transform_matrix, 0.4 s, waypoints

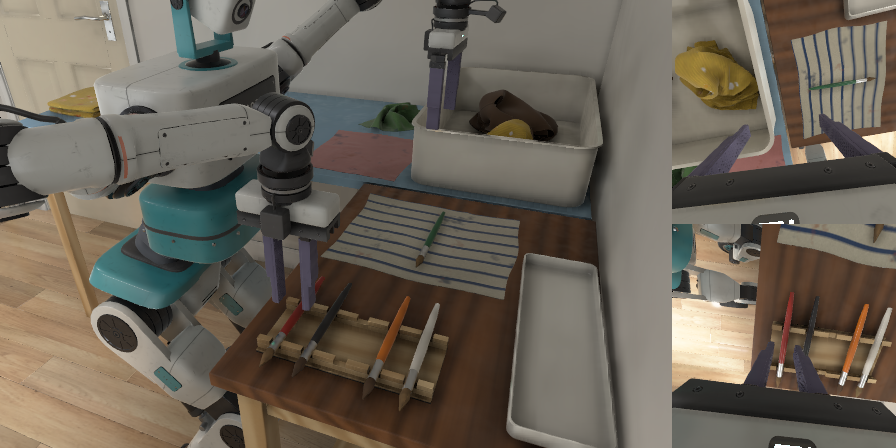R 332 -253 60, 0 0 -100, 100 -3 0, 36. L 446 250 188, 0 0 -100, -7 -100 0, 128. Base. Camera 594 -775 516, -30 81 -50, 94 34 -1
right matrix: 0.034 0.999 -0.001 0.332 0.999 -0.034 0.003 -0.253 0.003 -0.001 -1.000 0.060; gripper: 0.036
left matrix: 0.997 -0.073 -0.001 0.446 -0.073 -0.997 -0.002 0.250 -0.001 0.002 -1.000 0.188; gripper: 0.128
base: 0.000 0.000 0.000

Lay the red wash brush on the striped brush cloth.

right matrix: 0.026 1.000 -0.003 0.332 1.000 -0.026 0.000 -0.254 0.000 -0.003 -1.000 0.027; gripper: 0.000
left matrix: 0.997 -0.073 -0.001 0.446 -0.073 -0.997 -0.001 0.250 -0.001 0.002 -1.000 0.188
